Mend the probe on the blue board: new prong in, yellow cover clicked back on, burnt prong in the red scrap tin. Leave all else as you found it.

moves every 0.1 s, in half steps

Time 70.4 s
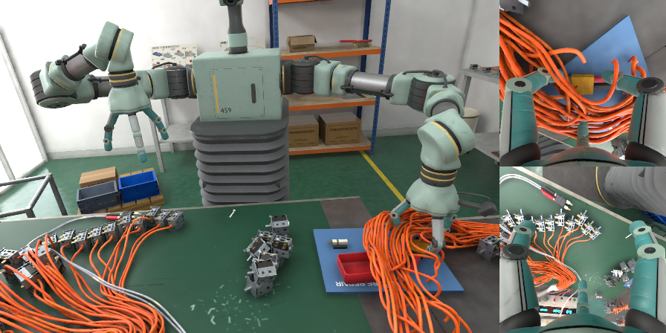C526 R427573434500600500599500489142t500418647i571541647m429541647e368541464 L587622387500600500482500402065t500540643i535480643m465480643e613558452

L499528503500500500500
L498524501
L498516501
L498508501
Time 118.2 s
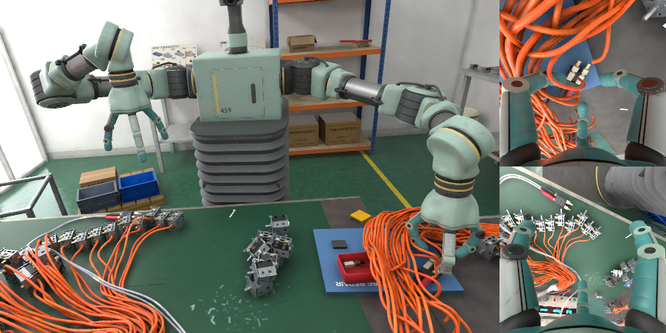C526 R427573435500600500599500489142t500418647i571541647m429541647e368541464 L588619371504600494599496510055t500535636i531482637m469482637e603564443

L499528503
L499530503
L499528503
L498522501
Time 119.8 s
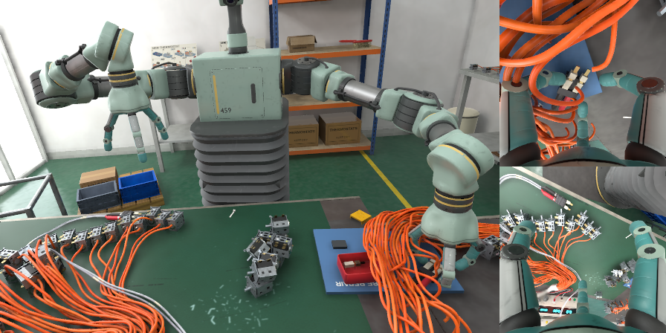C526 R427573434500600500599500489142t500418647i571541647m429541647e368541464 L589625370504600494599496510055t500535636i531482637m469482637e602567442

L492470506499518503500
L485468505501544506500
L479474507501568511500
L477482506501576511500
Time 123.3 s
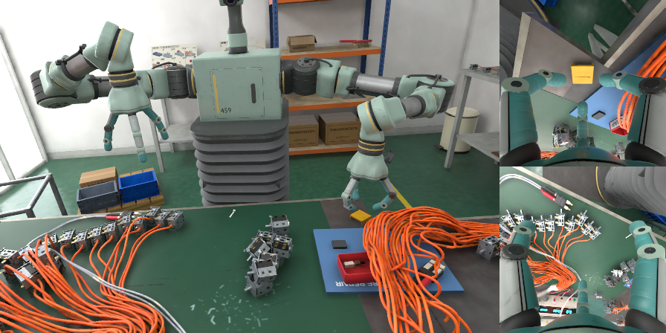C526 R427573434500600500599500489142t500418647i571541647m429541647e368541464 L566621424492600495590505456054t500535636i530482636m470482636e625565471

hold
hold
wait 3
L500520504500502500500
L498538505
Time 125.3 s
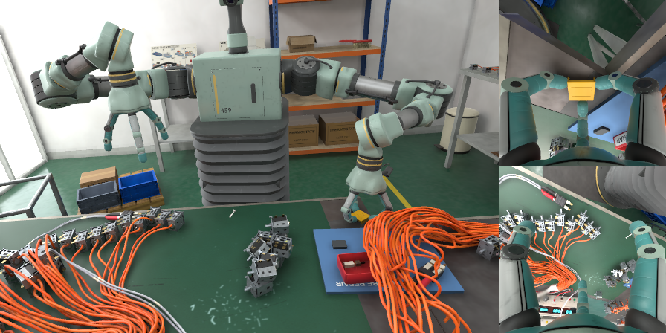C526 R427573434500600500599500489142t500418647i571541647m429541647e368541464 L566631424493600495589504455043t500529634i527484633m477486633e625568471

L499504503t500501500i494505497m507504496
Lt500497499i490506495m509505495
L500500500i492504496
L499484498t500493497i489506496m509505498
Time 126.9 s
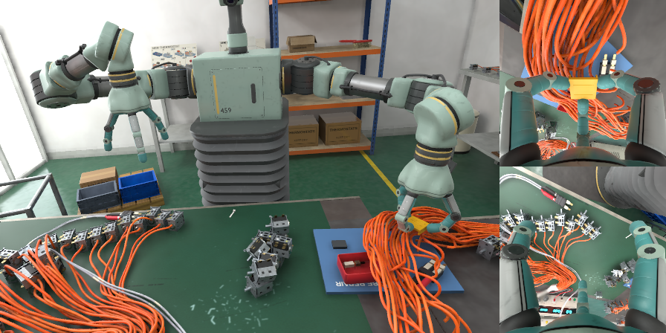C526 R427573434500600500599500489142t500418647i571541647m429541647e368541464 L580610382492600496590505457037t500530633i525486633m482490631e612561451

L530556409
L521556442497498497500
L512546468i492509495m505504497
L506528489
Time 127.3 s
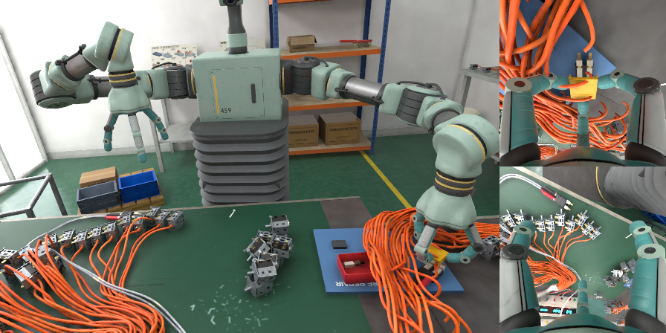C526 R427573434500600500599500489142t500418647i571541647m429541647e368541464 L584619371493600496590505458037t500531633i525486633m482491631e604563443

hold
hold
L498502501
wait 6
Lt500493496i492510494m504503498
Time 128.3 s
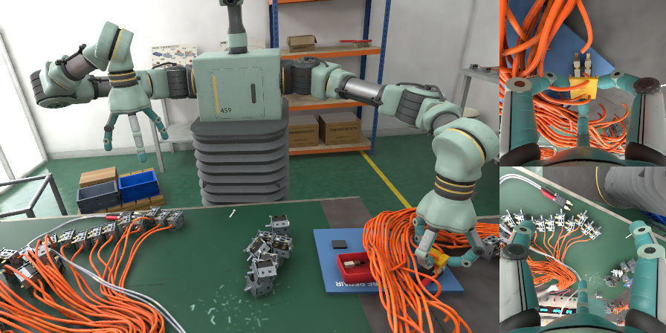C526 R427573434500600500599500489142t500418647i571541647m429541647e368541464 L584620371493600495591504458037t500531633i525486633m482491631e603564443

L497498503
hold
hold
L499500503
hold
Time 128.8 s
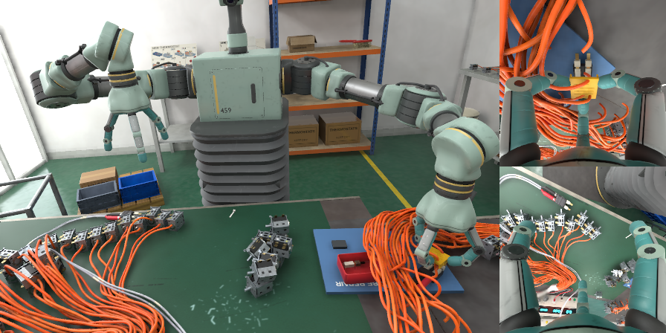C526 R427573434500600500599500489142t500418647i571541647m429541647e368541464 L584619371493600495591504458037t500531633i525487632m482491631e603564443

hold
L496516502500496500500
L496532502501494502500
L495538503501494502500
L496530502500496500500m503503498
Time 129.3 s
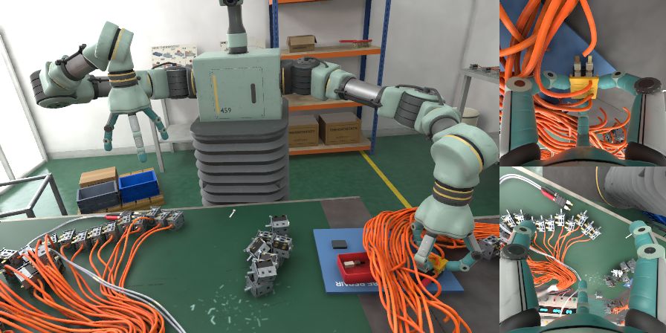C526 R427573434500600500599500489142t500418647i571541647m429541647e368541464 L584623371493600495592505460037t500531633i525487632m482491631e603566443

L498518501
L498510501
L498506501
hold
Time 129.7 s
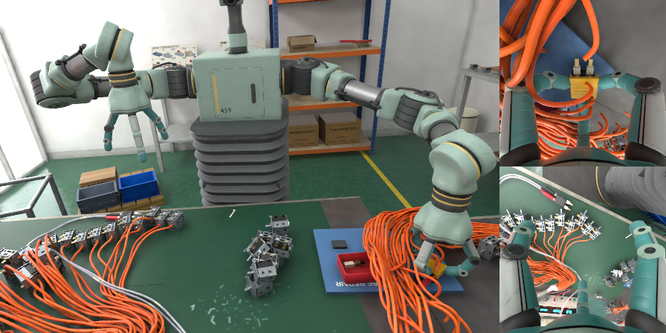C526 R427573435500600500599500489142t500418647i571541647m429541647e368541464 L584626370493600495592504461037t500532633i525487632m482491631e602568443

L497502503
L496502506
hold
Li492508495m502503499
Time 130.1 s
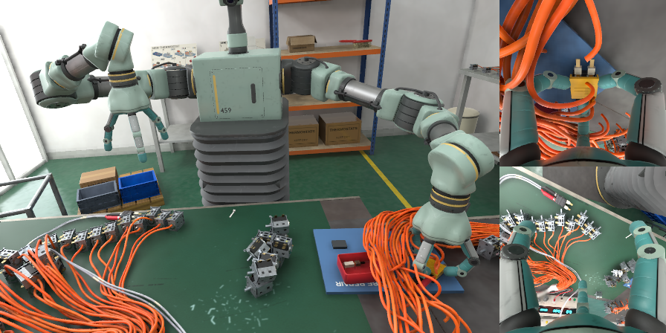C526 R427573434500600500599500489142t500418647i571541647m429541647e368541464 L583626371493600495592504461037t500532633i525487632m482492631e603568443

L501502502
L501504502
hold
L498504501
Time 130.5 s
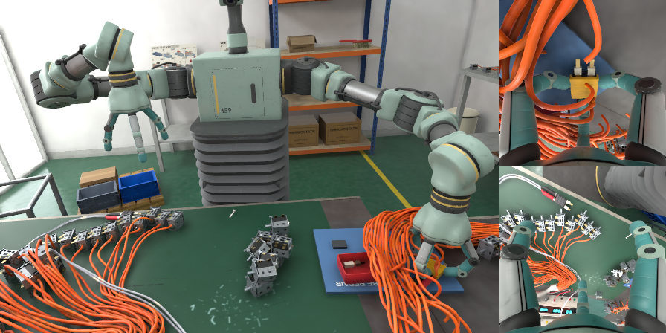C526 R427573434500600500599500489142t500418647i571541647m429541647e368541464 L584627371493600495592504461037t500532633i525487632m481492632e603568443

L498504501
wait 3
Lt500496498i496504497m501502499
Lt500500501i499500500m501500500
L499498503t500502502i501499500m499499500
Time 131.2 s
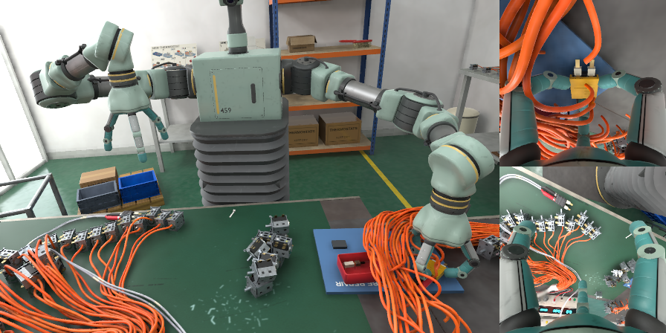C526 R427573435500600500599500489142t500418647i571541647m429541647e368541464 L584627371493600495592504461038t500532633i525487632m481492632e602568443

L499492503t500503503i503498500m497499500
L499480503t500505506i504498502m496498500
L499468503t500504506i505497505m491495501
L499464503t500501502m490493505
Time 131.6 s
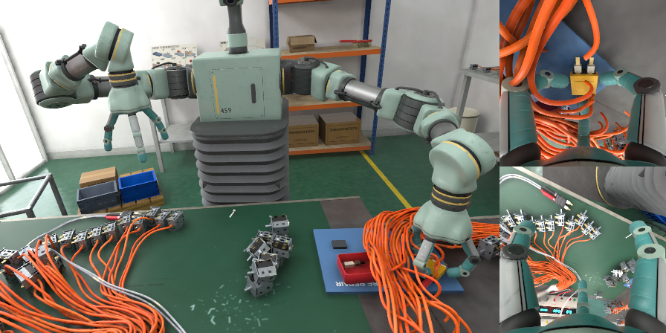C526 R427573434500600500599500489142t500418647i571541647m429541647e368541464 L584624371493600495592504461048t500537639i529485635m477489632e603567443

L499468503t500498498i502498503m492493505
Lt500499498
L499490503t500499498i500499500
Lt500500499
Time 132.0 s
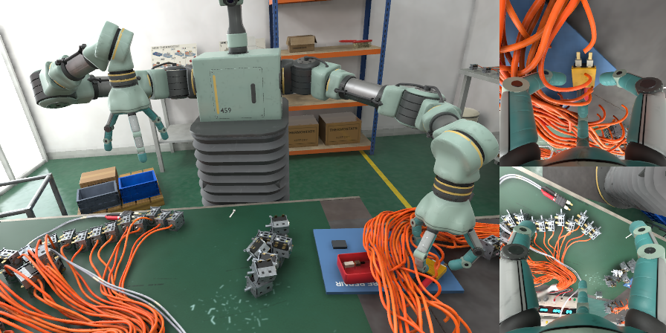C526 R427573435500600500599500489142t500418647i571541647m429541647e368541464 L584620371493600495592504461055t500536638i531483637m469483637e603565443

hold
hold
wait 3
L499504503502500499500t500492495i493504495m507504495
L499506503503500497500t500488495i490506495m511506495
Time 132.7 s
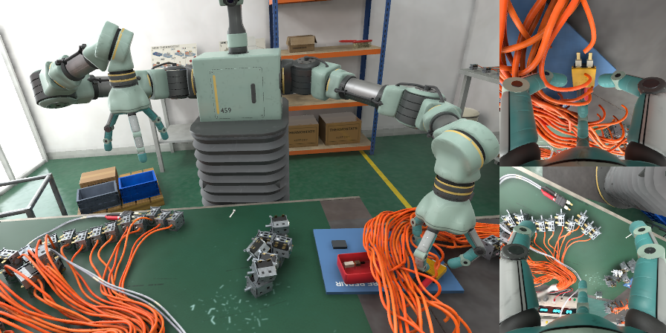C526 R427573435500600500599500489142t500418647i571541647m429541647e368541464 L584620371493600495592504461047t500531634i527484635m472485635e603565443

L499508503t500490497i490505497
L499508503503500497500i491505499m509505499
L499510503503500497500i491505500m509505500
L499510503505500496500t500498500i495503500m504502500
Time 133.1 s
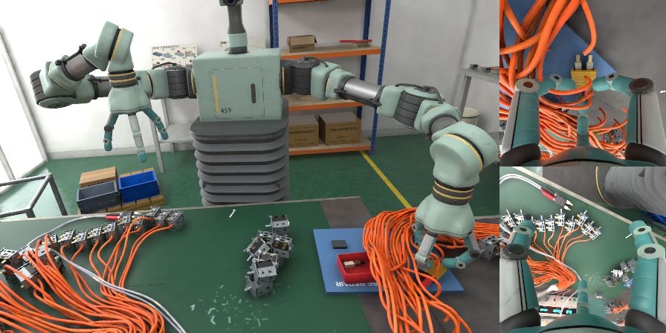C526 R427573434500600500599500489142t500418647i571541647m429541647e368541464 L584622371496600497592503461025t500524633i516491633m484491633e602565442

L501508502504500494500t500493500i496502500m504502500
L502508504t500495500
L502508504502500495500t500496500
L502510504503500497500t500500499i497502499m502501499
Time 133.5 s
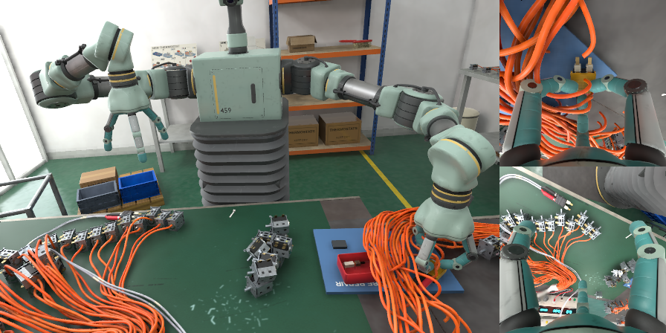C526 R427573434500600500599500489142t500418647i571541647m429541647e368541464 L585623371498600499592501461017t500518633i514492633m486492633e601565441

L502514504503500497500t500496497i493504496m507504496
L499516503t500499499i498501499m502501499
L499522503t500496498i496502497m504502497
L497524503t500500502i504498502m497498502
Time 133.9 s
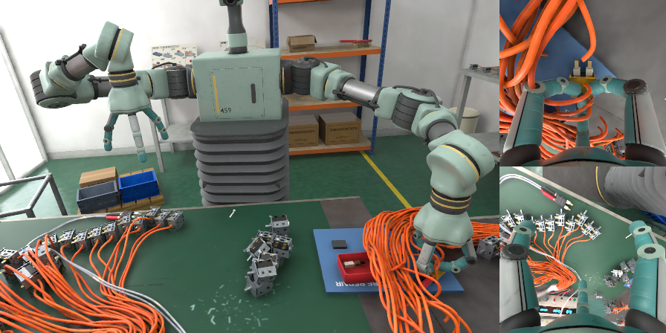C526 R427573435500600500599500489142t500418647i571541647m429541647e368541464 L585626371499600500592500461008t500515630i509494630m490494630e600566440

L499524503t500500502
L497528503t500501503i506497503m495498503
L497528503502500499500t500501503i506497504m495497504
Lt500502504i507497505m494497505
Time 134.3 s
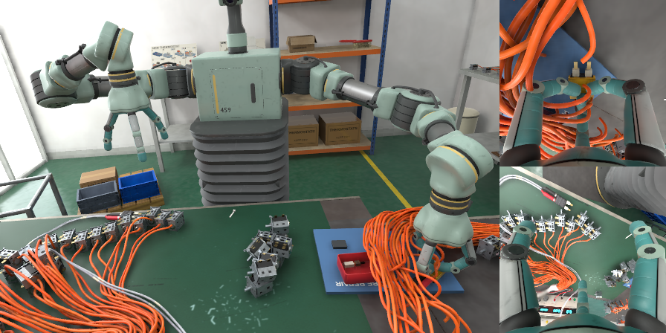C526 R427573435500600500599500489142t500418647i571541647m429541647e368541464 L585626371500600499592500461009t500514630i510494629m490494629e599566440

L497520503i508497506m493497506
L497512503t500503505m492497506
L497498503t500503505i509496506m491497506
L497486503t500504505i509496506m491496506
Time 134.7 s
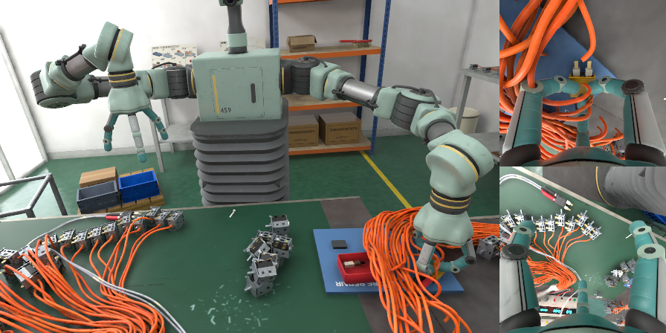C526 R427573435500600500599500489142t500418647i571541647m429541647e369541464 L585625371500600500592500461015t500515633i514492633m486493633e599566440

L497480503
L500478504i504498503
L498482505t500499499i498501499m502501499
Lt500498497i495502497m505502497
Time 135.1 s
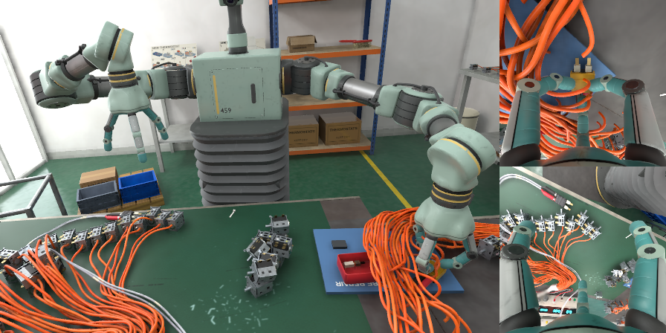C526 R427573434500600500599500489142t500418647i571541647m429541647e368541464 L585622371500600500592500461022t500517635i518490636m482490636e600564440

L497496503i495502497
Lm503501498
Li498501499
L499496503t500505500i503498499m497498499
L499468503t500513500i511494499m489494499
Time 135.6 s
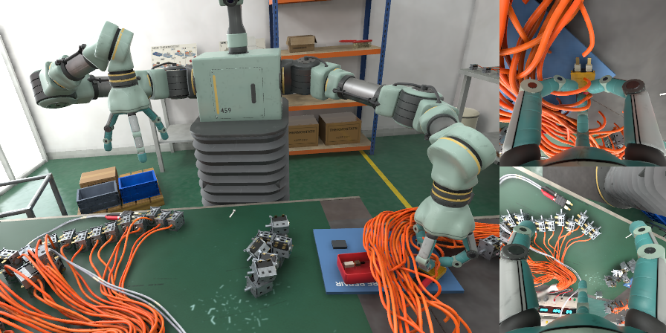C526 R427573434500600500599500489142t500418647i571541647m429541647e368541464 L585622371500600500592500461017t500517633i514492633m486492633e600563440

L498436505t500518503i518490505m482490505
L495410513t500518510i521488514m479488514
L491402528t500516513
L485398549m492495507
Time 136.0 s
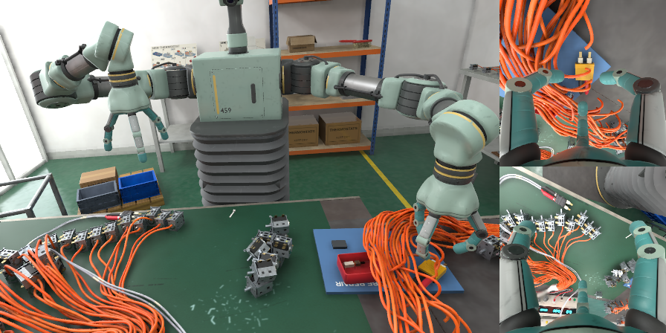C526 R427573434500600500599500489142t500418647i571541647m429541647e368541464 L584609373500600500592500461066t500539643i537479645m463479645e602557441

L480398567
L479408569
L482424561
L488454541t500502499
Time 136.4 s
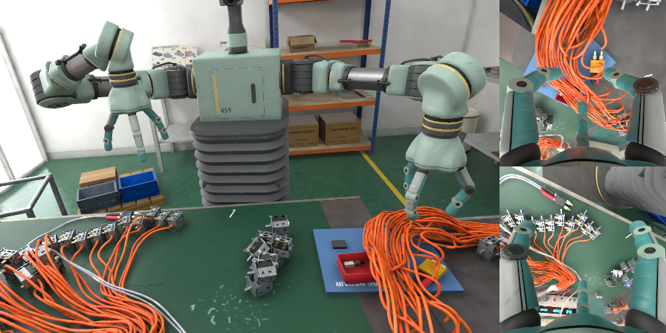C526 R427573435500600500599500489142t500418647i571541647m429541647e368541464 L581593383500600500592500461073t500543647i539478646m461477646e608549447

L492478521t500502500
Lt500501500
hold
hold
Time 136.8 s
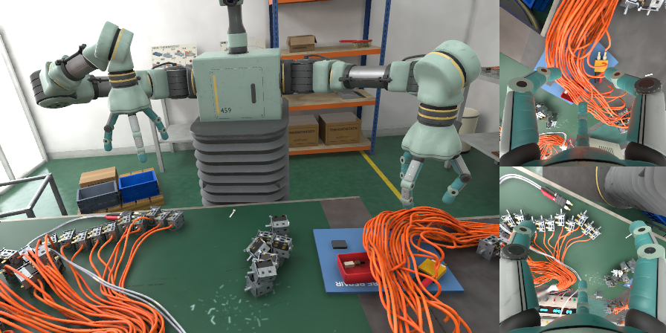C526 R427573434500600500599500489142t500418647i571541647m429541647e368541464 L581590385500600500592500461074t500545646i539478646m461477646e609547448

hold
hold
hold
hold
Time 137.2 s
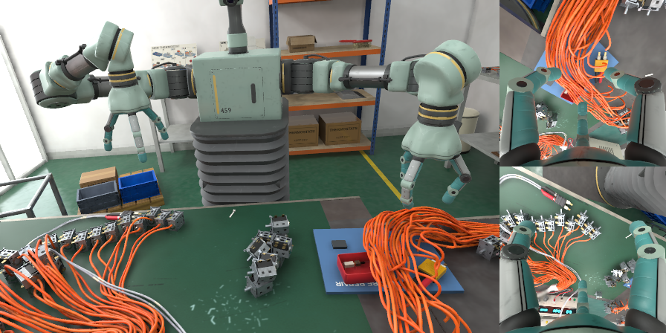C526 R427573435500600500599500489142t500418647i571541647m429541647e368541464 L581590385500600500592500461074t500545646i539478646m461477646e609547448

hold
hold
hold
hold
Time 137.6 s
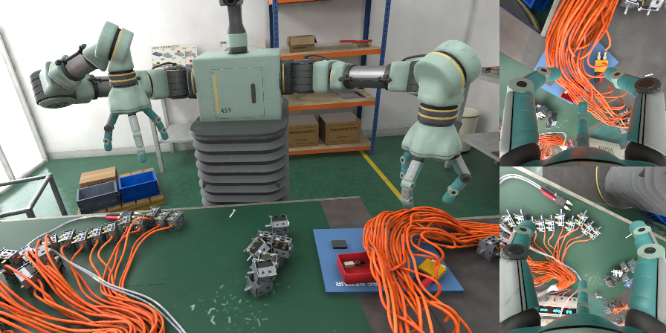C526 R427573434500600500599500489142t500418647i571541647m429541647e368541464 L581590385500600500592500461074t500545646i539478646m461477646e609547448

done
